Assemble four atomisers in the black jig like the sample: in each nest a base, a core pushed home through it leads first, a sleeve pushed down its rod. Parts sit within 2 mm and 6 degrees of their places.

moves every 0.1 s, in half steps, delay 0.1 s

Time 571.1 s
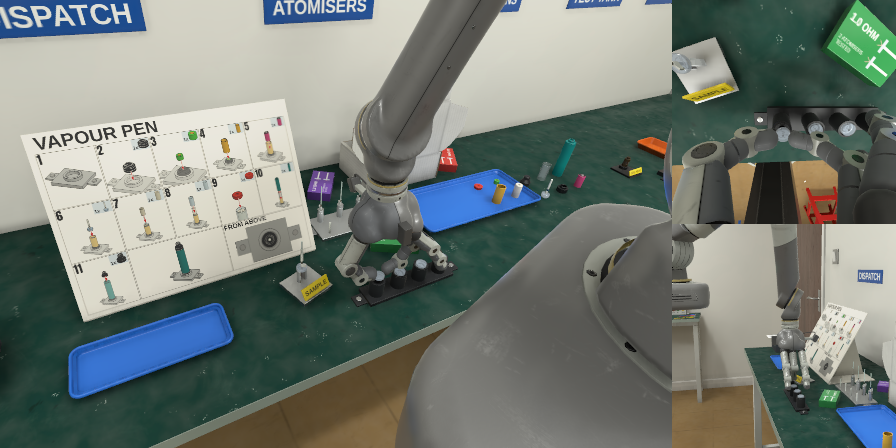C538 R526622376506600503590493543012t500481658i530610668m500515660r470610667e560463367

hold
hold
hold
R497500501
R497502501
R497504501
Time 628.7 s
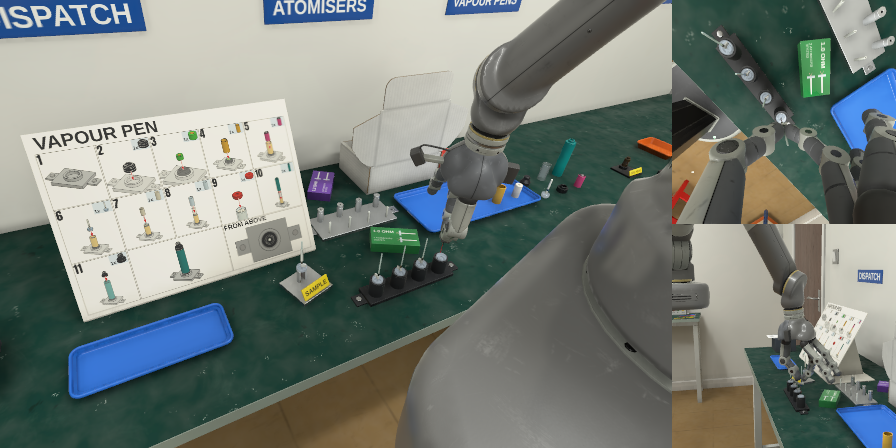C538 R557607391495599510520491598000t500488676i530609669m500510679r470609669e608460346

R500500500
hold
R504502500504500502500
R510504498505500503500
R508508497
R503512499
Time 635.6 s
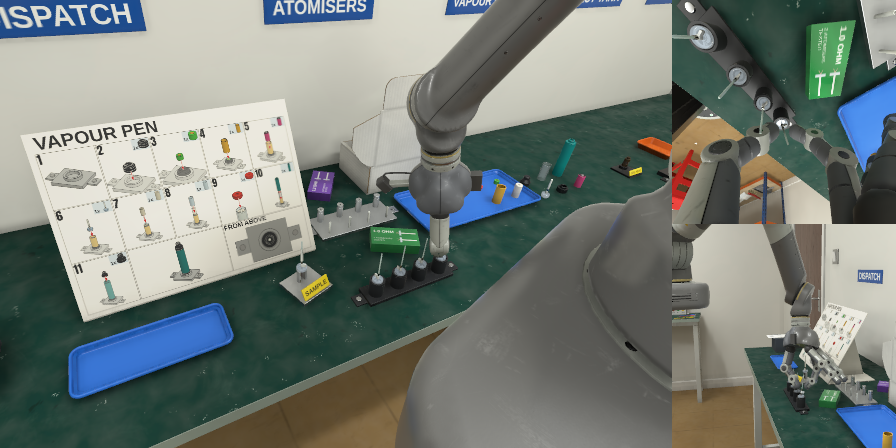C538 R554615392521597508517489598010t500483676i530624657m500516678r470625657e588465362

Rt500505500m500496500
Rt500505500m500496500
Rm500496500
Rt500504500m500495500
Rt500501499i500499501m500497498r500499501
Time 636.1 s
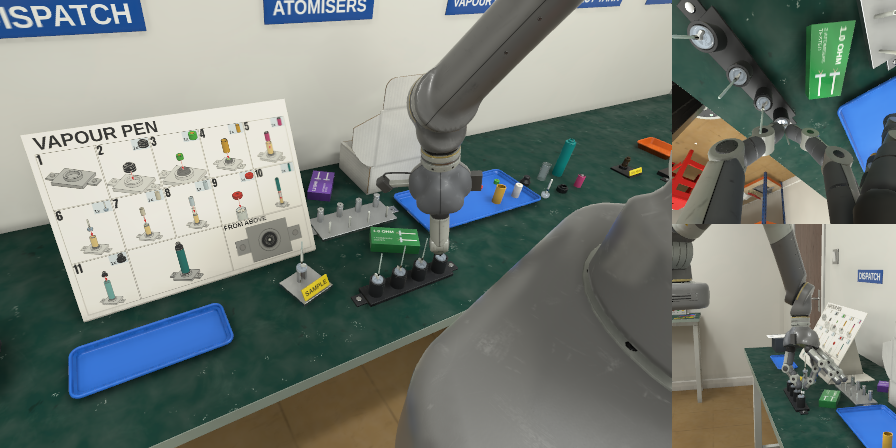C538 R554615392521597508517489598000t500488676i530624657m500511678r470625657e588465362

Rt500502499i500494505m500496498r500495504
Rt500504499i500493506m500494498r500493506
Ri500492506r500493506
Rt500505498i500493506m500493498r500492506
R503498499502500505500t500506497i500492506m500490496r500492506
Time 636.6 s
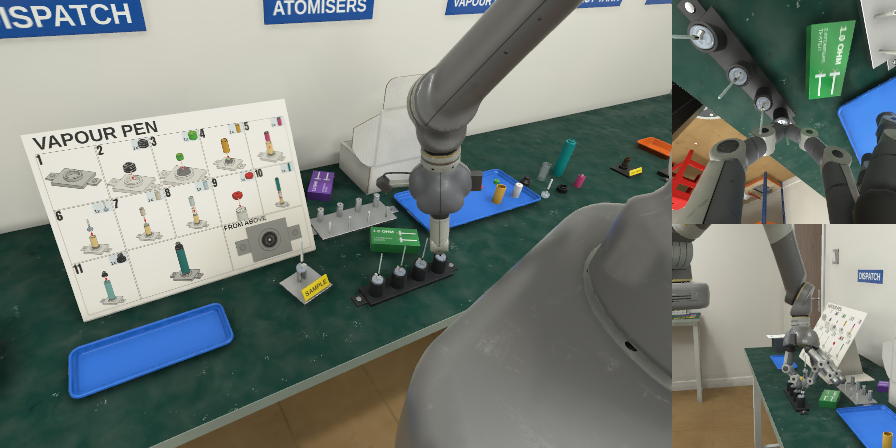C538 R554615392521598508517489598000t500489676i530617663m500511678r470618663e588465362

R505498498503500513500i500492505r500492506
R508498497503500517500i500492505r500492505
R510498498504500520500t500506498i500492505r500492505
R510498498505500522500i500492505
R510498498504500524500i500492505r500493504
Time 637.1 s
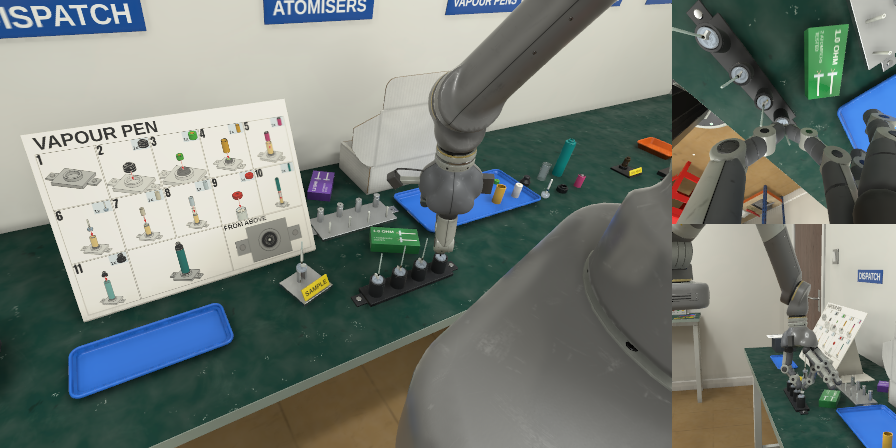C538 R555614391508599510518489598000t500490676i530606671m500510678r470606671e600464355

R511498496504500524500e567512460
R510500498504500520500i500495502r500495503e562512461
R507500499504500515500e543512472
R504500500504500511500
R503500499501500507500i500497501r500499500
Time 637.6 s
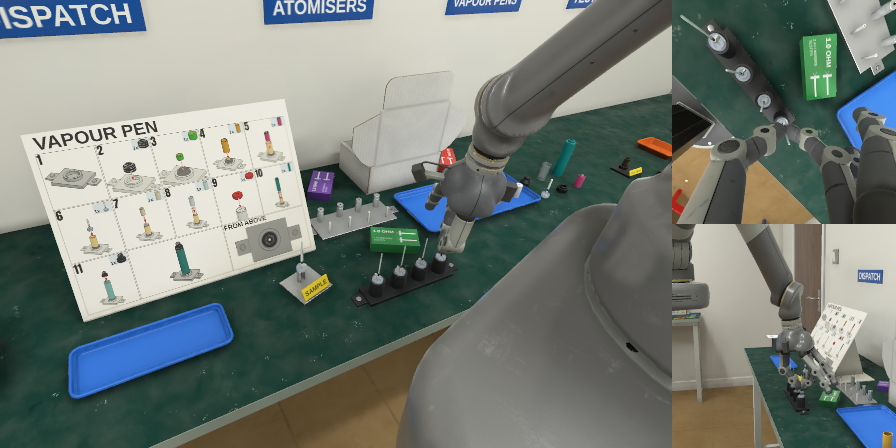C538 R557614391490599513520489597000t500490676i530597675m500510678r470600675e613467347

hold
hold
Rr500498501
hold
Rr500497501
R500502500
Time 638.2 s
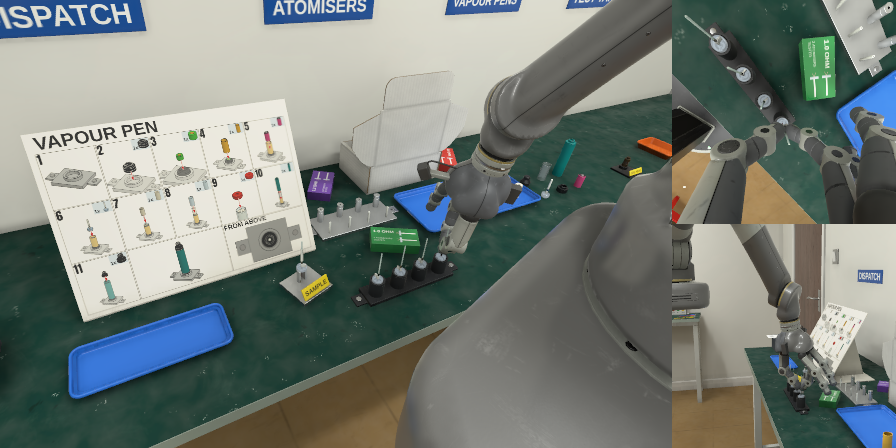C538 R558614391488598513521489597000t500490676i530595676m500510678r470597676e614467346

hold
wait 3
R500502500
hold
R500502500
R500502500
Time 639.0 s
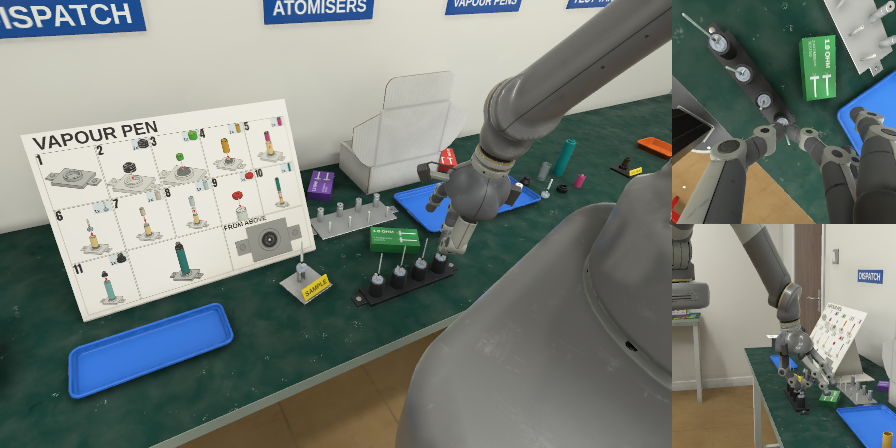C538 R558615391488598513521489597000t500490676i530595676m500510678r470595676e614468347

hold
hold
hold
R498502499
R498506499
R500508500
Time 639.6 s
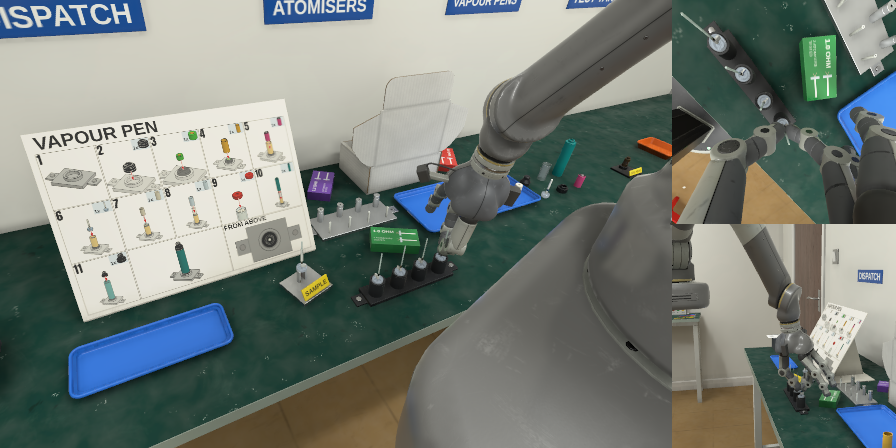C538 R557615391488598513521489597000t500490676i530595676m500510678r470595676e614468347

R502506501
R500504500
hold
R500502500
hold
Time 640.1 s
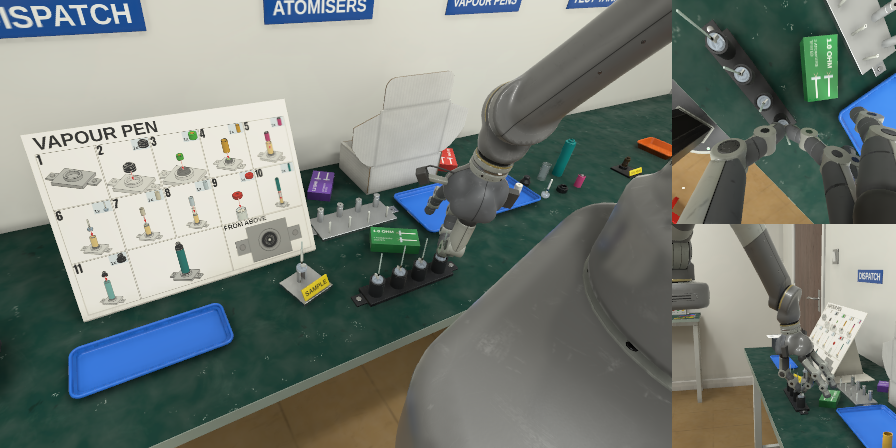C538 R557616391488598513520489597000t500490676i530595676m500510678r470595676e614469348

Rt500504498m500492497r500499500
Rt500501499m500497499r500499500
Rt500499500m500501500r500501500
Rt500498500m500502500r500501500
Rt500497500m500503500
Rt500495500m500504500
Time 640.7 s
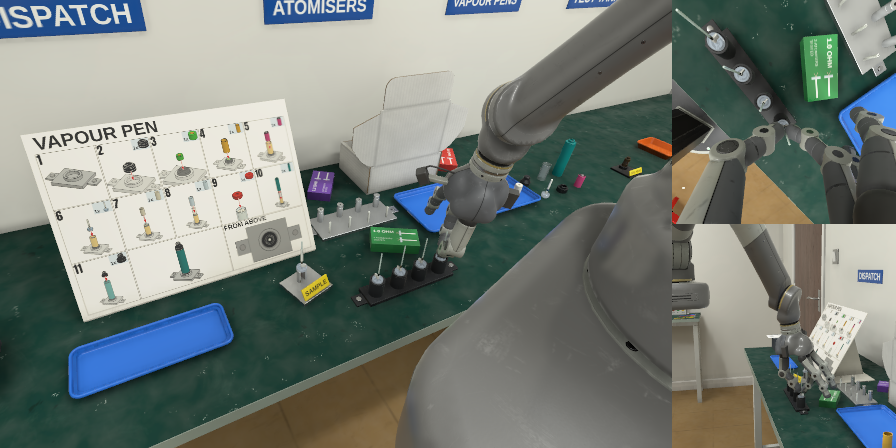C538 R557616391488598513521489597001t500488676i530595676m500512679r470596676e614469348

Rt500494500i500514493m500504500r500514492
Ri500520489m500502500r500519489
Ri500522486r500520488
Rt500499500i500516489r500517488
R500496500i500512491r500511491
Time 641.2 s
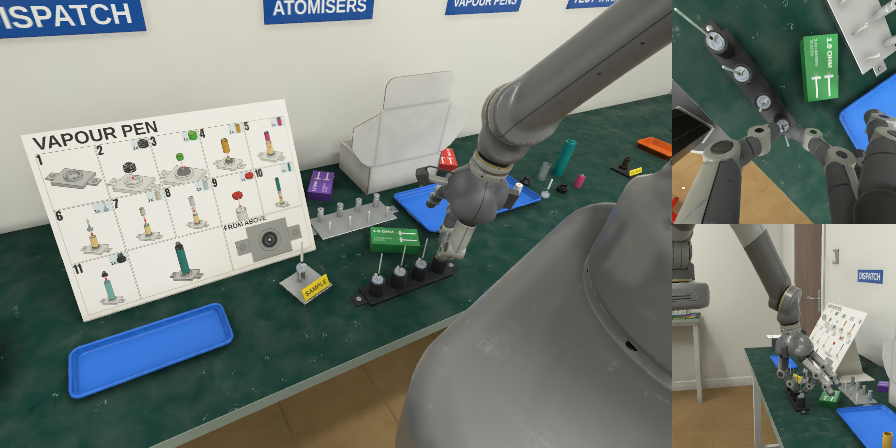C538 R557617391488598513521489597010t500482676i530614665m500516678r470614665e614469348

R500476500r500508494
R500450500i500504497e498460472
R495424502503500508500e515454447
R486414506504500520500e535464430
R461432521505498527500i500502498e543502450
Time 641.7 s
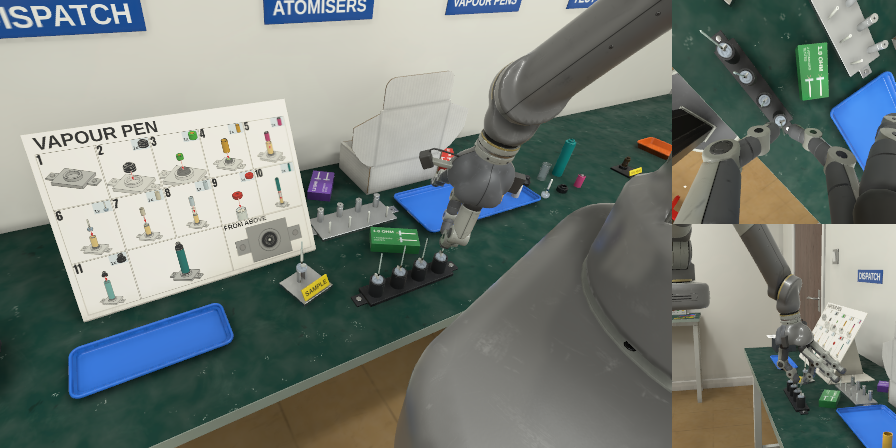C538 R556604391484598515521489597010t500482676i530623658m500516678r470624657e617460337

R430462537505494530500i500502498e546544485
R410486547505492530500e538568514
R404498549504494529500e522574533
R405500547503494521500i500503497
R403500548502494510500
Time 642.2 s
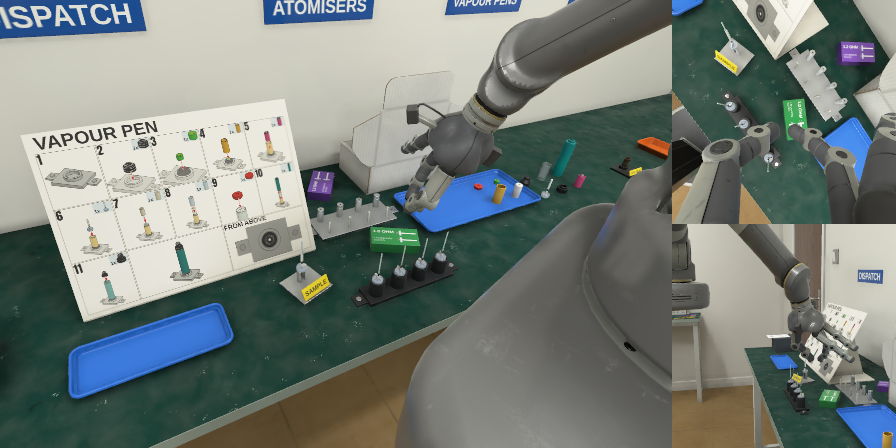C538 R535596402459590517519490598010t500482676i530623659m500516678r470624657e622474342

R403504548499492497500
R403512548498492486500
R410532542497494474500e388512592
R422554535496496467500e388538587
R447572525498498463500e385540575
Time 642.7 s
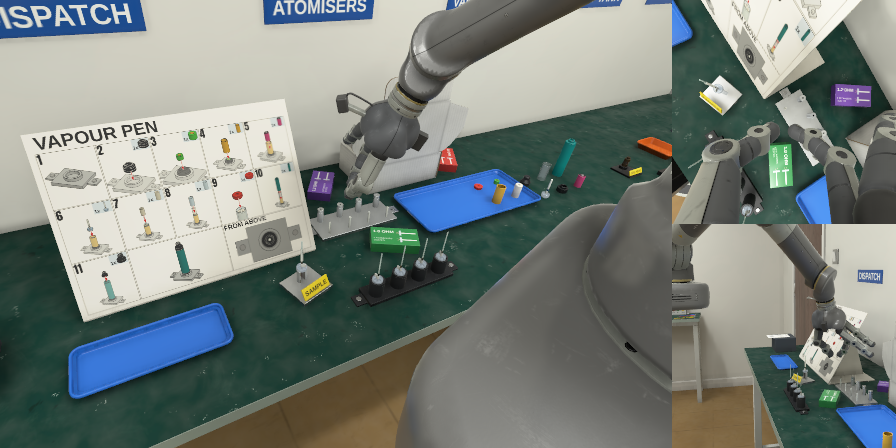C538 R510601414469594511511492599010t500482676i530623659m500516678r470624657e597481365

R471576514499500462500
R487558505501500467500e389504539
R496538500502500474500e415498523
R502518501501500485500e453496510
hold
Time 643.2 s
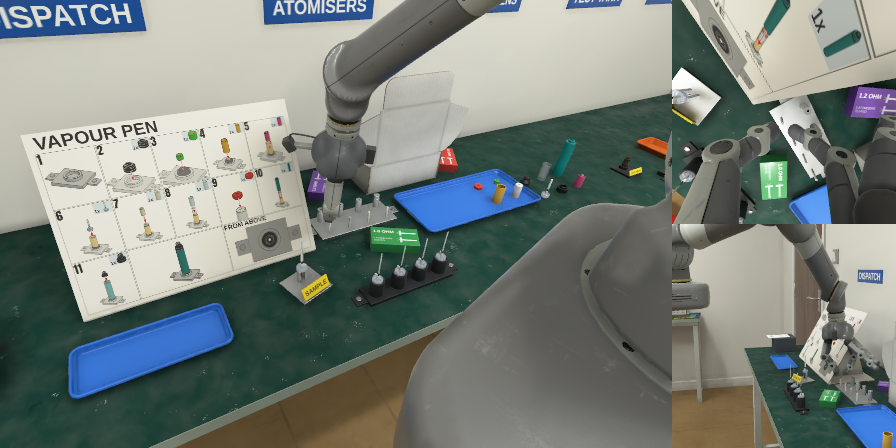C538 R504617416497599510508490599010t500482676i530623659m500516678r470624657e573484375

hold
hold
R498518499
R500534500
R500536500
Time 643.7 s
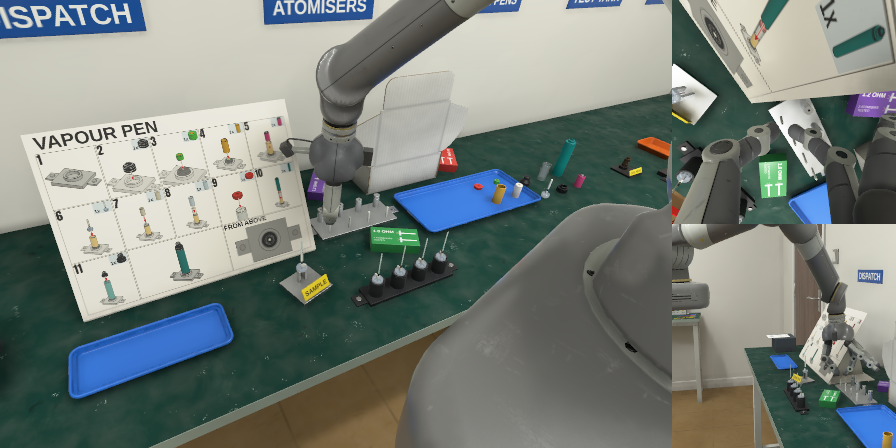C538 R504620416498600510507491599010t500482676i530623659m500516678r470624657e571486376

R500526500
R502516496
hold
hold
Rt500505500i500502498m500495500
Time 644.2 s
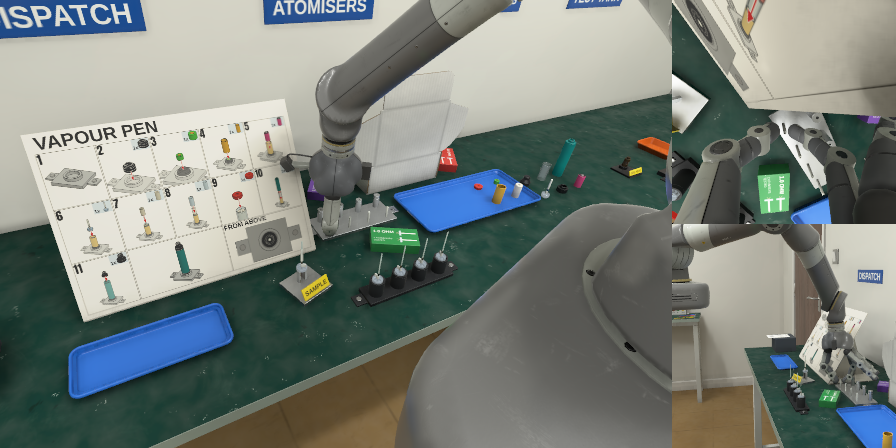C538 R505625416498599510507490599010t500482676i530623659m500516678r470624657e571489377

Rm500494500
R499500502t500505500m500494500
Rt500505500m500494500
Rt500502499m500496498
Rt500503498i500500499m500494497r500496503
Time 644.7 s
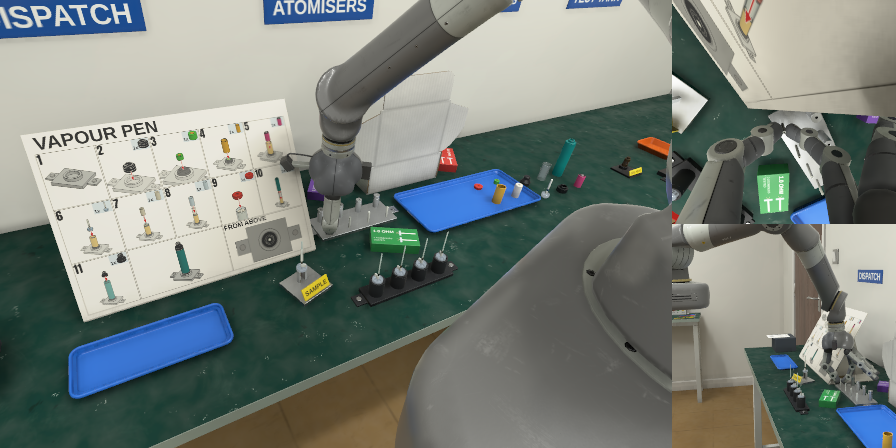C538 R504625416497599510508490599001t500487676i530621660m500511679r470624657e571489377

Ri500498502r500494505
Ri500497502r500493506
Ri500499501m500496498r500492506
hold
hold
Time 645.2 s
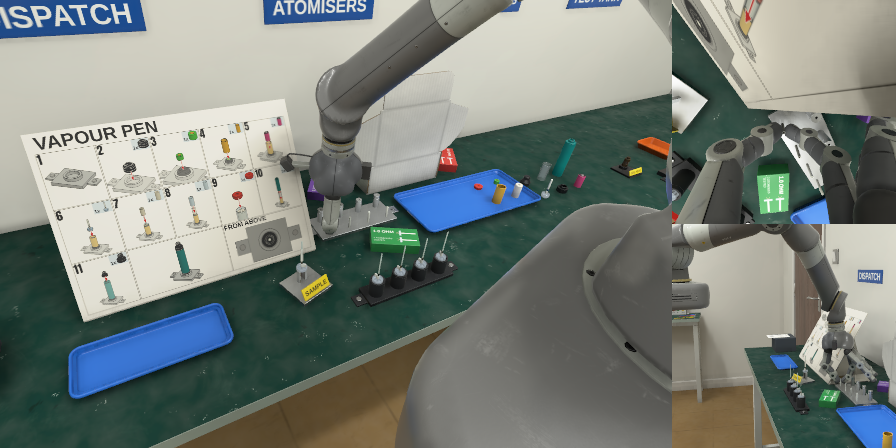C538 R504625416497599510507490599001t500486676i530616665m500511678r470614665e571489377

R498486499i500501499m500495498r500497502
R501468498
R504444497
R510428494i500499501r500498501
R523414489i500497502e537440469
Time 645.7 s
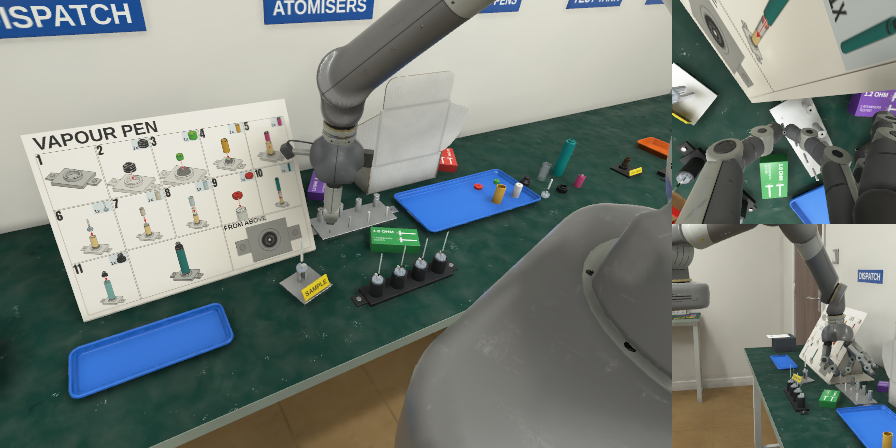C538 R505614416497599510508490599001t500487675i530617664m500511678r470611667e573480374

R541412480500502500500i500498501
R564426469498510499500i500500499
R580446461497518501500i500498501
R589468455497522501500i500496502
R595486453498522499500
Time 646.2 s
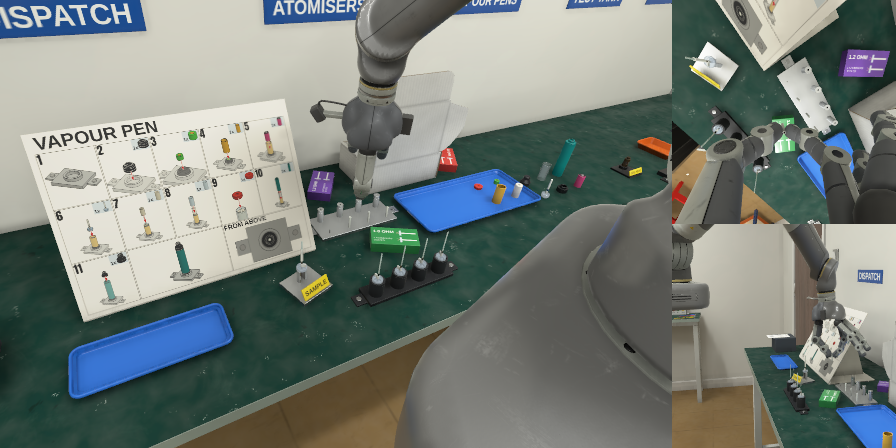C538 R523596407498599511519490598001t500487675i530613666m500511678r470610668e587462360

R597496452498520499500
R597500452498518499500e552470450
R595500453498518499500e550474449
R588500457500518500500
R571502466500514500500
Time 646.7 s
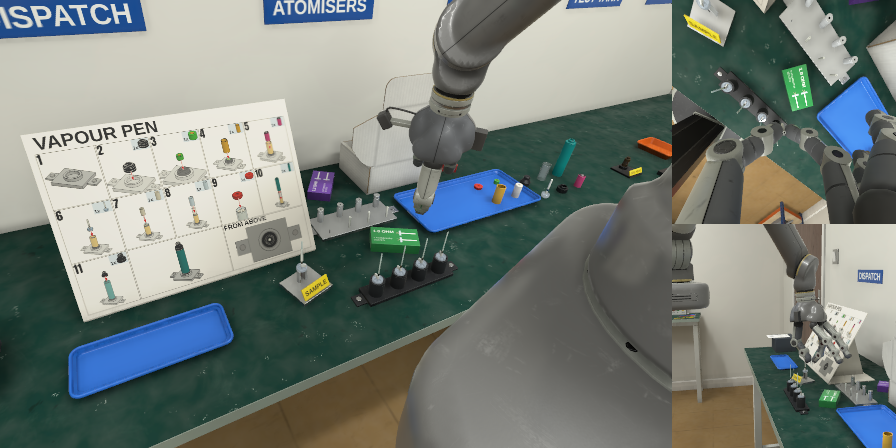C538 R549596395500599511536490593001t500487675i530610667m500511678r470610668e600453346

R551506474498510499500
R529510486498506499500
R514514494
R505512498
R500508500
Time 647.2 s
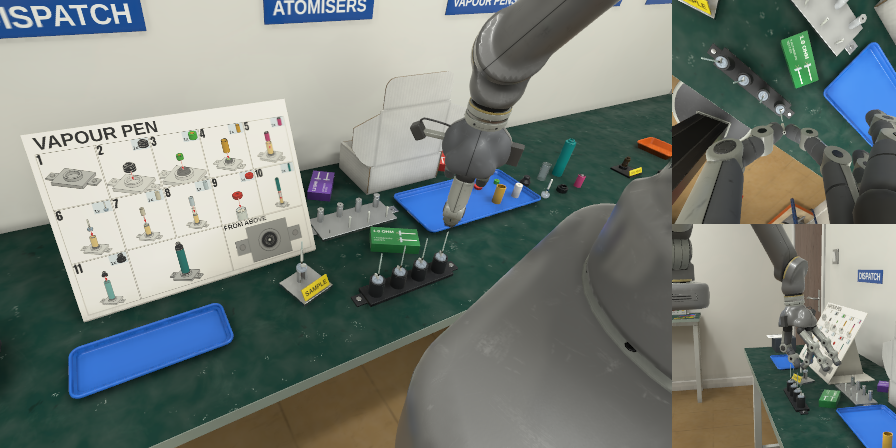C538 R557598391500599510541490591001t500487675i530610667m500511678r470610668e603452343

hold
R500500500
hold
hold
R500506500
R502512501
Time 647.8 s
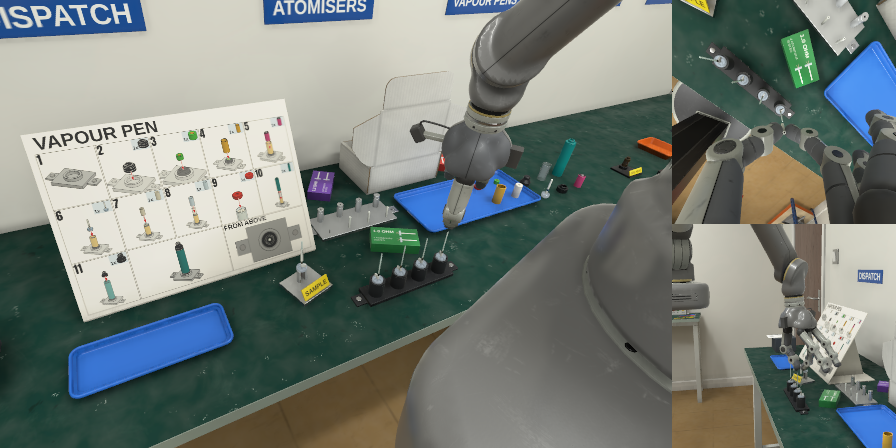C538 R557599391501599510541491591001t500487675i530610667m500511678r470610668e603453344

R502512501
R499510502
R500512500
R500518500
R500528500e505522518
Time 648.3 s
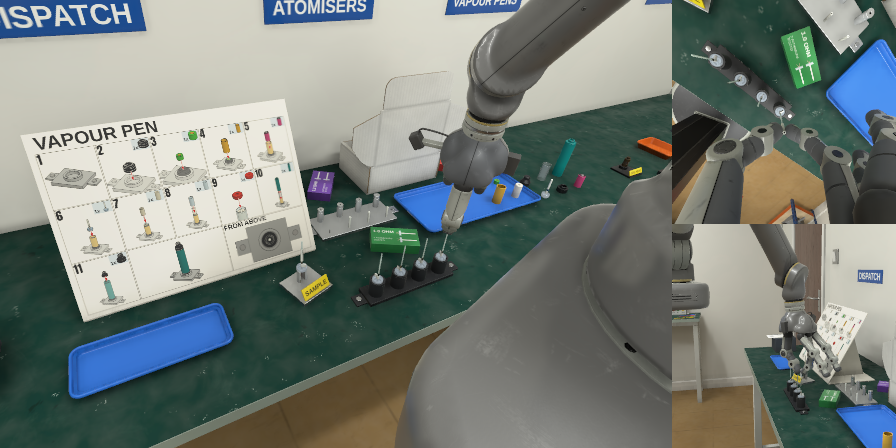C538 R557603391501599510541491591001t500487675i530610667m500511678r470610668e603455346

R498536499e505530522
R500538500e503530521
R500534500e499526520
R500524500e500518513
R501516498e500512509
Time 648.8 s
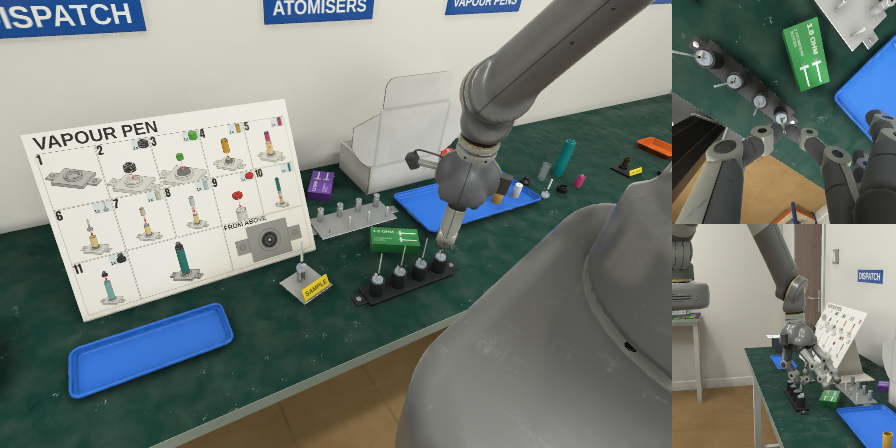C538 R557612391501599510541491591001t500487675i530610667m500511678r470610668e604463351

Re500506504
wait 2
Rt500501500m500496499
Rm500499500
Rt500499500m500501500
Rt500498500m500502500
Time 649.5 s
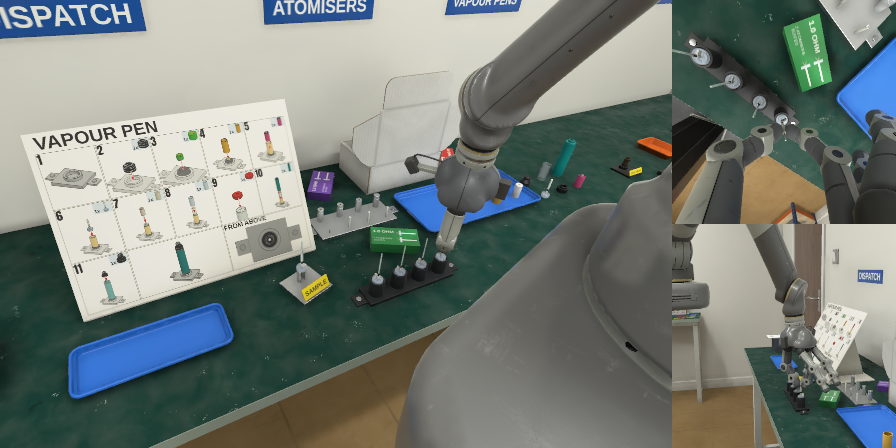C538 R557613391501599510541490591002t500486676i530610667m500511679r470610668e604463352

Rt500496500m500503500
hold
Rt500498500i500503498m500503500r500503498
Ri500508494r500508494
R500496500i500509494r500510493
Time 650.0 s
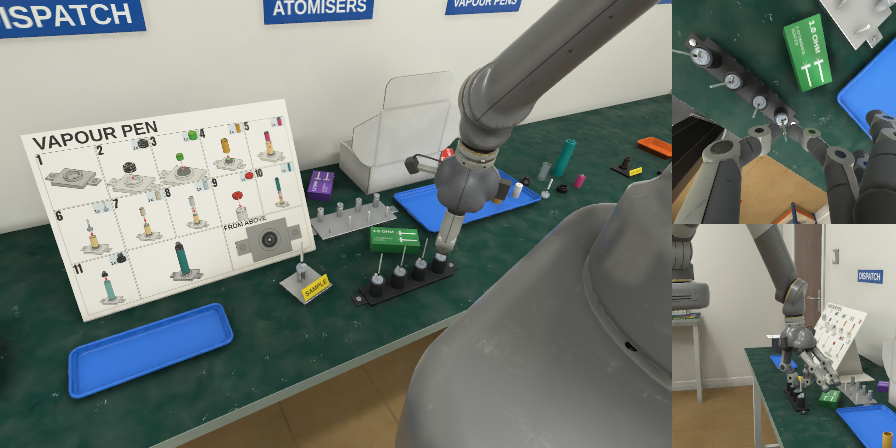C538 R557613391501599510541490591008t500483676i530611667m500515679r470611667e604463352

R500476500i500508494r500510493
R497452501i500506496r500507495
R487432509501502503500t500499500i500506496r500504496e497456465
R475430519502506505500r500502498
R464454527504518509500i500502498
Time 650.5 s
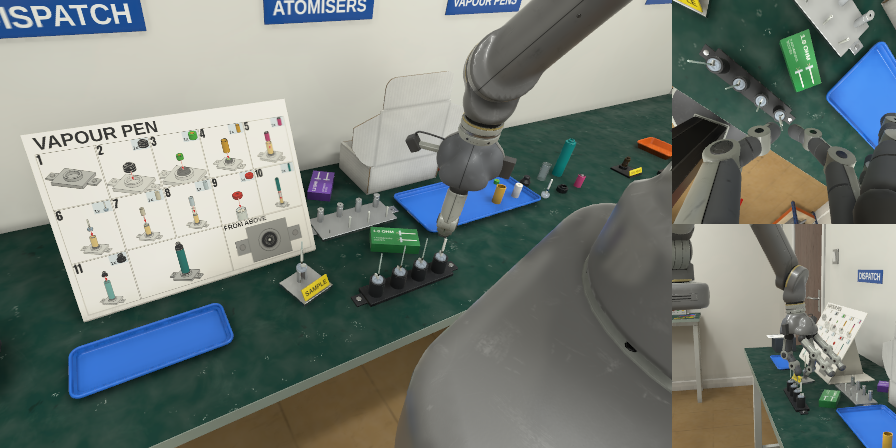C538 R555601393499599511542490590010t500483676i530624658m500516679r470623659e603456347

R454480535506532510500
R443496543506536510500i500502498
R434500548506536510500i500505496
R432500547507536508500
R432500547506536505500i500503497e442506536
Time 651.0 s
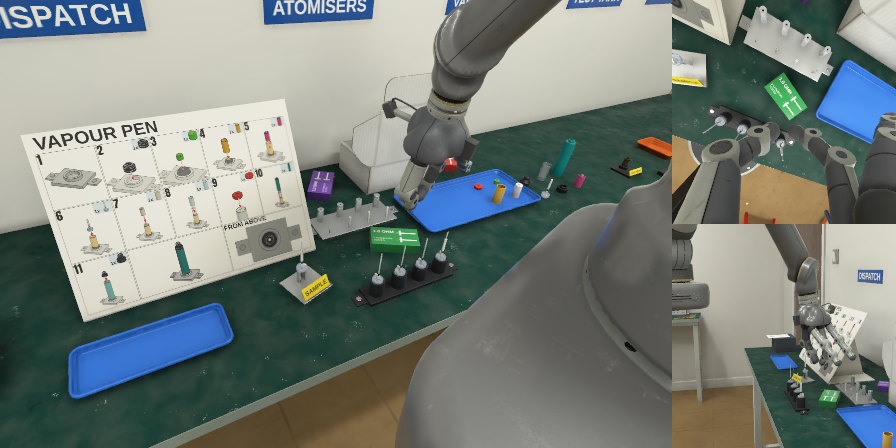C538 R539597405495598518570490571010t500482676i530624657m500516679r470624657e590453352

R431500548503536504500
R437502547502536501500
R446506540499536497500
R453512532496534496500
R455528531493528496500
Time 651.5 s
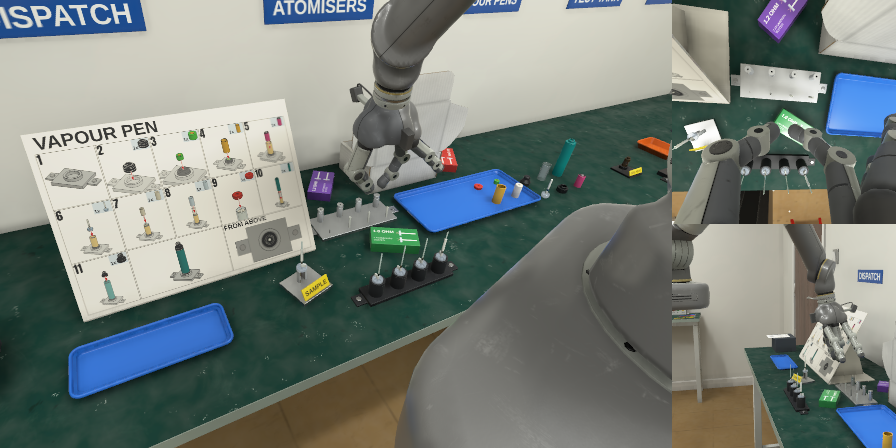C538 R523599416502598518590490543010t500482676i530625657m500516679r470624657e573458362

R457546532491520496500
R466564528489510495500
R478574518490502497500
R490562506492500498500
R499538502495498497500
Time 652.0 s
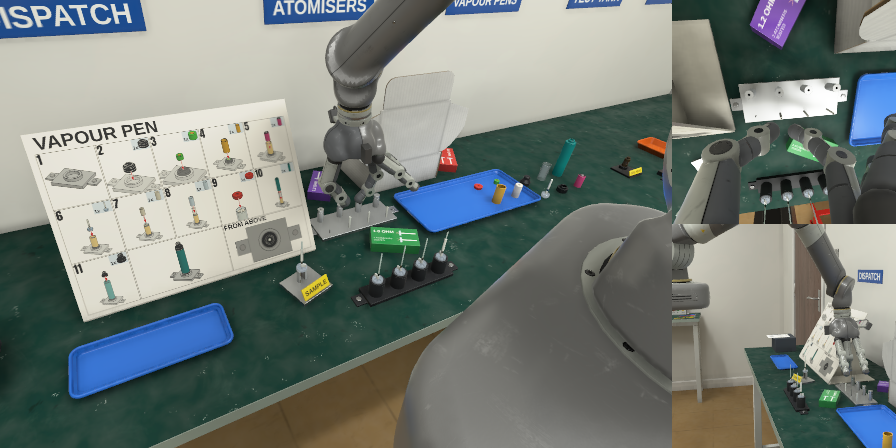C538 R515615422507599508593491535010t500482676i530625657m500516679r470624657e564476373

R500516500
R500506500500500500500
R500500500
hold
R500502500
R500516500
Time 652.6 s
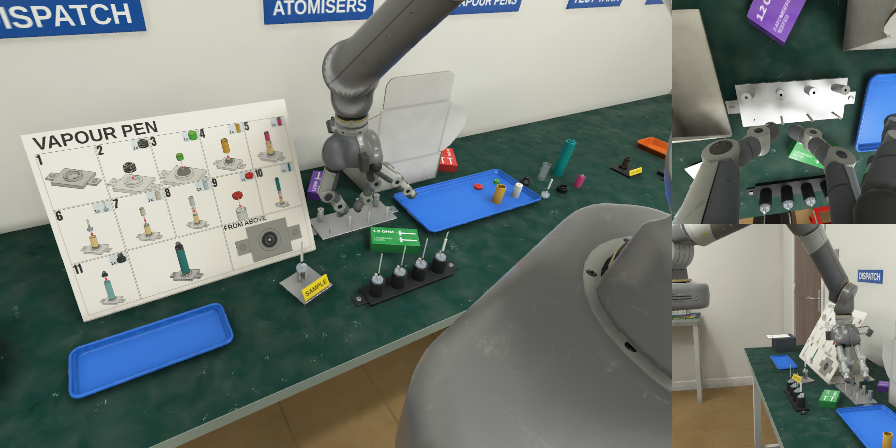C538 R515618422508599507593491535010t500482676i530625657m500516679r470624657e563478374

R500530500
R500534500
R500526500
R500514500
hold
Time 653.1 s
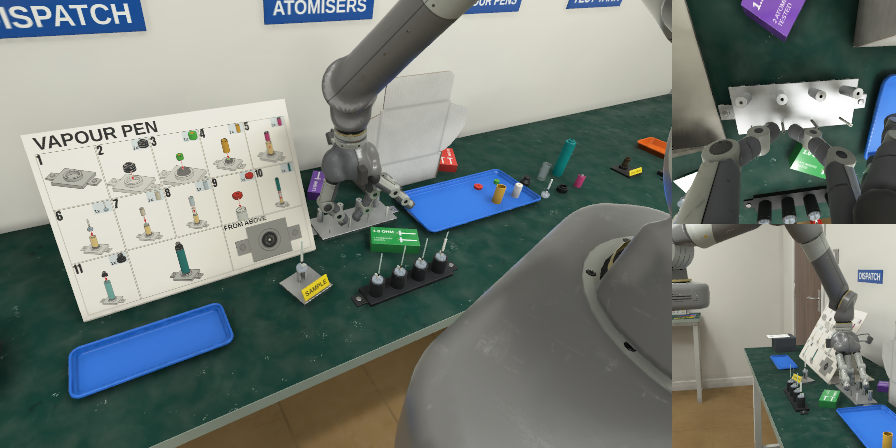C538 R515624422508599507593491535010t500482676i530625657m500516679r470624657e562483376

hold
Rt500504500m500495499
Rt500505500m500494499
hold
R500502500t500505500m500495500
Rt500501499i500499501m500498499
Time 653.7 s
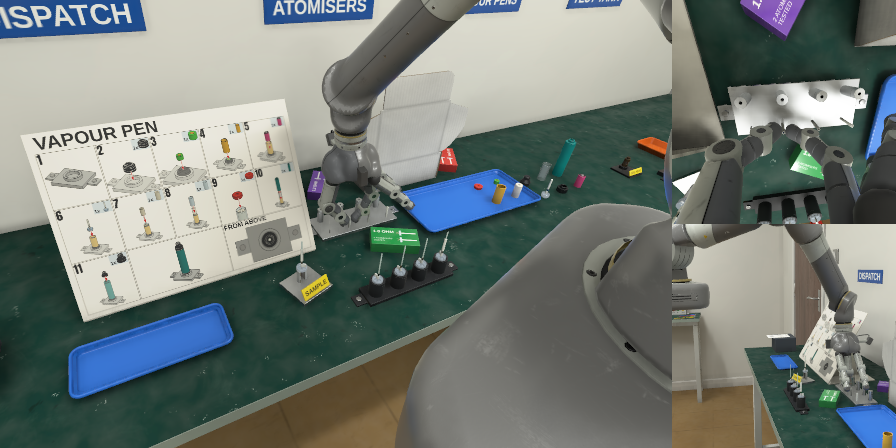C538 R515625422508599507593491535003t500485676i530625657m500511678r470624657e562483376

Rt500502499i500495505m500496498r500495504
Ri500493506r500493506
Rt500504499i500493506m500495498r500493506
Ri500495504r500493506
Ri500495504r500493505
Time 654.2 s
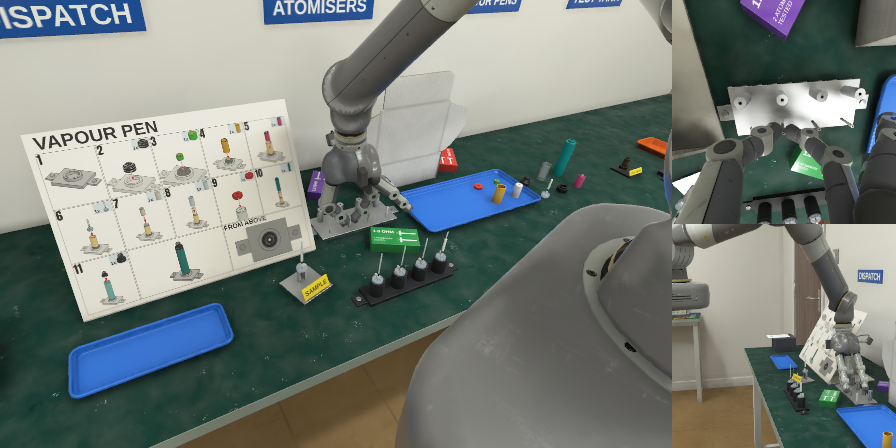C538 R515625422508599507593491535001t500486676i530618662m500510678r470618662e562483376

hold
R500496500
R500484500t500503499i500498501r500498501
R501468498
R503444495e519464485
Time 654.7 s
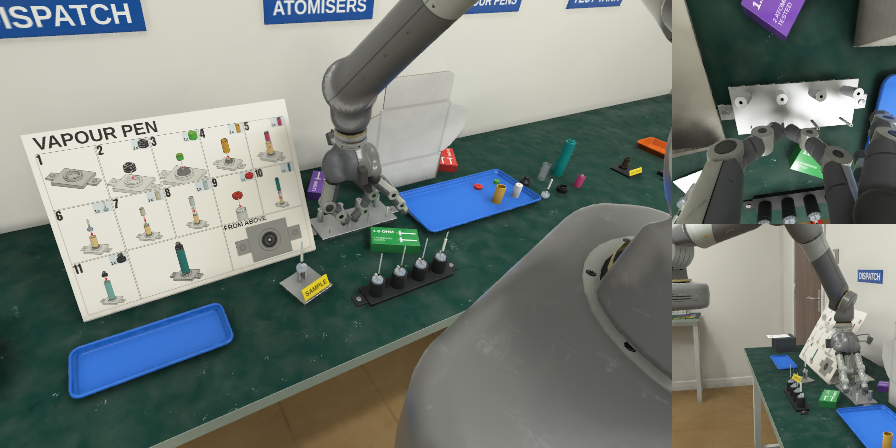C538 R515622422508599507593491535001t500487676i530613666m500511678r470611667e563480375

R506422492i500497502
R522412478
R532412462498502499500
R544430448498514499500
R553452439498528499500
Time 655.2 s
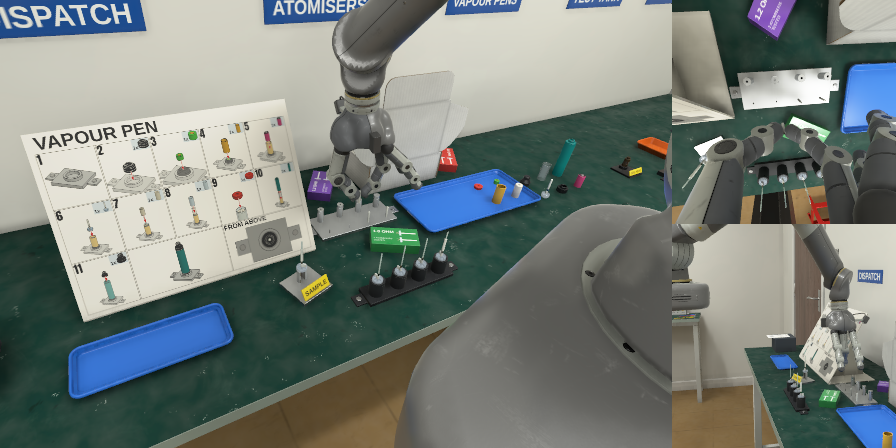C538 R520601416508599507594490533001t500487676i530611668m500511678r470610668e570461365

R564474429498532499500
R570488421498532499500
R572496418497530501500
R569500420497528501500
R556502436498522499500
